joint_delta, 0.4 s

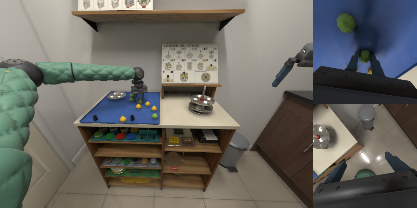R joints 139 69 -104 126 -76 99 -110, 571 -360 281, 33 -9 -94, -26 -97 0, 110. L joints 114 50 -114 100 104 -81 -98, 802 304 22, 0 0 -100, 59 -81 1, 32. Torso joints 452. Base. Camera 148 20 397, 85 20 -49, 23 -97 0

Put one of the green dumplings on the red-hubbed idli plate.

R500501500501499500500500 L513497496498509493498499 T501 B500500500
